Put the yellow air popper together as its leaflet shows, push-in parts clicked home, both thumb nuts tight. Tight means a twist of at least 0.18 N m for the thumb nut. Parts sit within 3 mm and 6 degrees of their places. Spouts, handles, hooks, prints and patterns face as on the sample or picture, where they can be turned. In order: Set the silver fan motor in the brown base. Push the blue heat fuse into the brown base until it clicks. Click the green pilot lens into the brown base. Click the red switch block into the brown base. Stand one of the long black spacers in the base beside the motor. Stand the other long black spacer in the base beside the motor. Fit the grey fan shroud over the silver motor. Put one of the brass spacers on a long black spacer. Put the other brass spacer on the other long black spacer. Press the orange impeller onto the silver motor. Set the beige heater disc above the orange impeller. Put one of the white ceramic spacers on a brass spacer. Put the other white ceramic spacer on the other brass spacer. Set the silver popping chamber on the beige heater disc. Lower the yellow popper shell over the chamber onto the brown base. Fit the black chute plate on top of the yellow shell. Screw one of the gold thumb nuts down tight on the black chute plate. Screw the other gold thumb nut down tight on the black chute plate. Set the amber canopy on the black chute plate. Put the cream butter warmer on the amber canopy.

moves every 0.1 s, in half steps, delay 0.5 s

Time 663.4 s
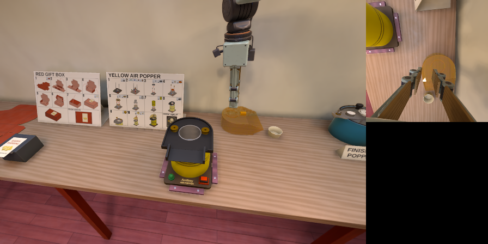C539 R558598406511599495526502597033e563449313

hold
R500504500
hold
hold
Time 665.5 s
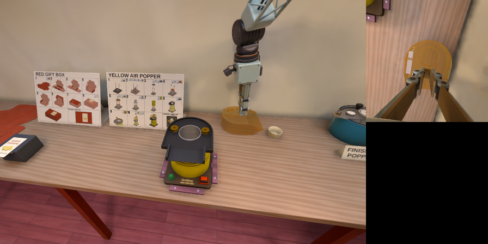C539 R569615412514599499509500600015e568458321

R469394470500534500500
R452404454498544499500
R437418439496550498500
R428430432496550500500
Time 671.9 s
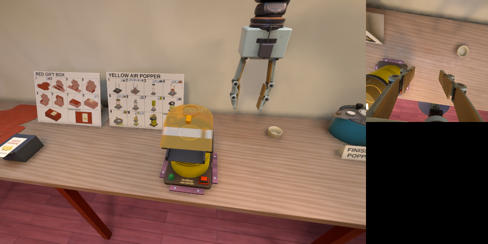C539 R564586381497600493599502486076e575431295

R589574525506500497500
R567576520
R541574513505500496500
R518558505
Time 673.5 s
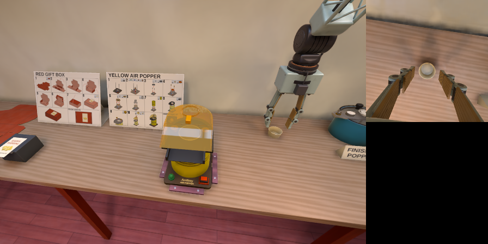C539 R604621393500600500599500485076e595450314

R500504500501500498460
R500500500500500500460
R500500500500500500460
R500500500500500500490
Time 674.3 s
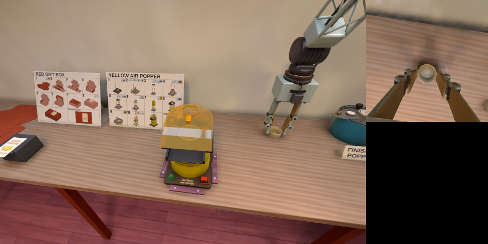C539 R604628393500600500599500485056e595454318

R490464497
R465438488
R438424480
R417420473
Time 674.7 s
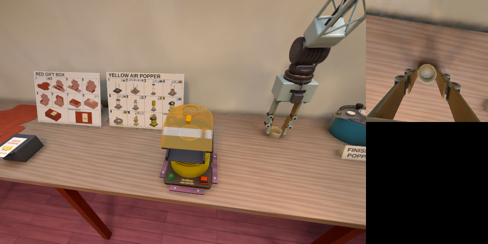C539 R604628393500600500599500485056e595454318

R405426470
R402430468
R402430468
R401430469
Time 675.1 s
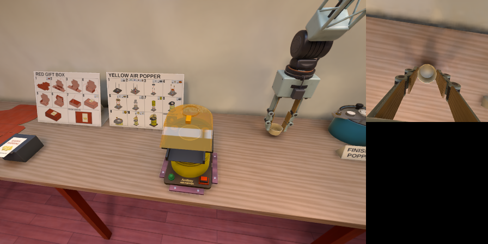C539 R600619391500600500599500485056e591445310

R399430468
R400430467
R400430467
R400430467
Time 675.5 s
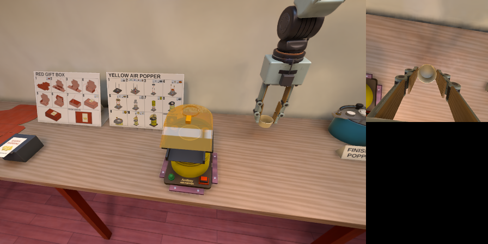C539 R577601384502600501599499485056e578434299

R399430468
R401428469
R401430469
R399430468
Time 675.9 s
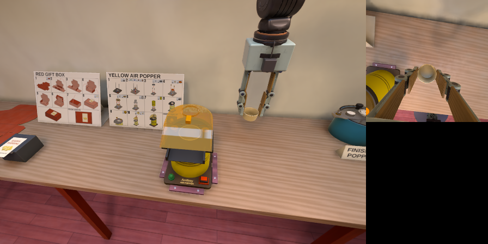C539 R556586377502600501599498485056e568426287

R397432467498498504500
R397436467
R399450468
R416486475
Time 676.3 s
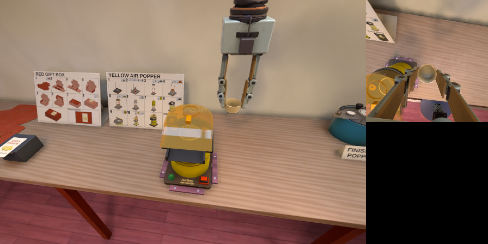C539 R537573371502600501599498485056e559420276

R438522480
R466540491
R490532497
R502516501
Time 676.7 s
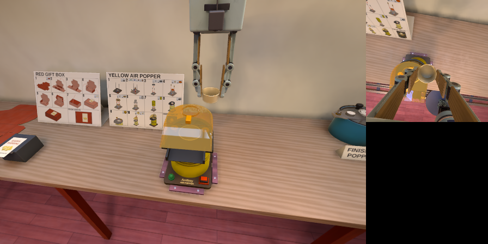C539 R513557363502600501599499486056e551416267

R502506501
hold
hold
R498512499
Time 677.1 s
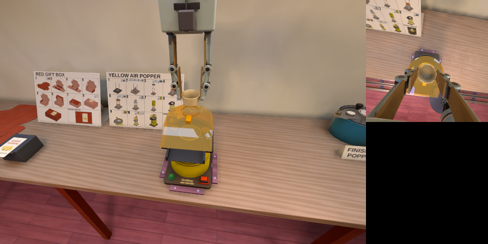C539 R504562361501600500599499486056e547418268

R498522499
R499528502
R500522500
R500518500
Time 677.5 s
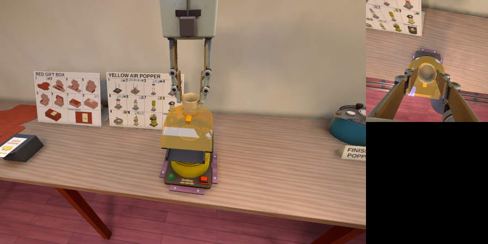C539 R505563361500600500599500486056e547418269

R501514498
R500508500
hold
hold
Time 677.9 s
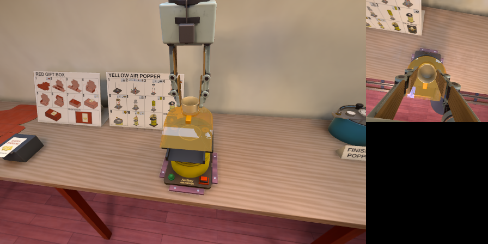C539 R505568361500600500599500486056e546420271

R500502500500500500510
R500498500
R500486500
R499470502
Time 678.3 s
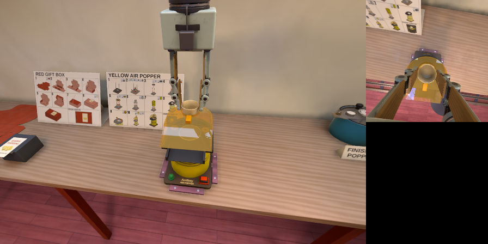C539 R505570361500600500599500486056e546420271

R500444500
R500428500
R500422500
R500434500
R500452500
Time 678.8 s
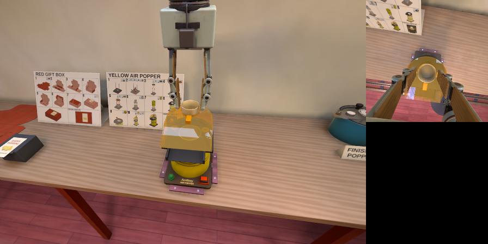C539 R505565361500600500599500486066e546419270

R500470500
R499488502
hold
hold
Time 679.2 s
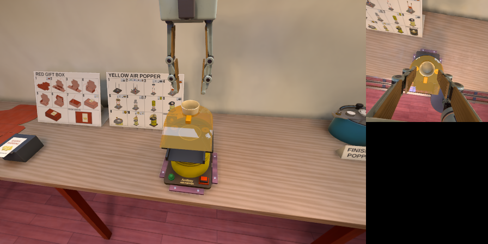C539 R505550361500600501599500486066e549415264

hold
hold
hold
hold
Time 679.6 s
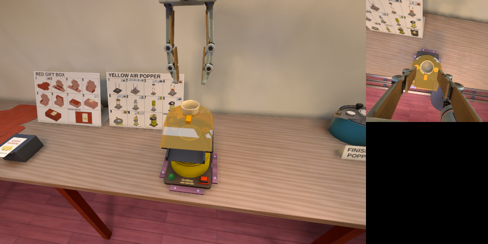C539 R504547361500600500599500486066e550415263

hold
hold
hold
hold
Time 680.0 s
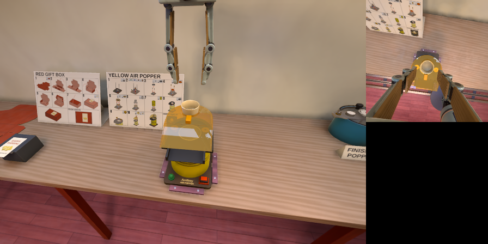C539 R504547361500600500599500486066e550415263

hold
hold
hold
hold
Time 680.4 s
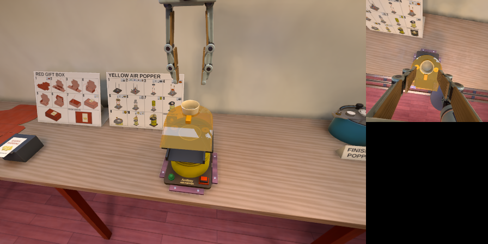C539 R504547361500600500599500486066e550415263

done
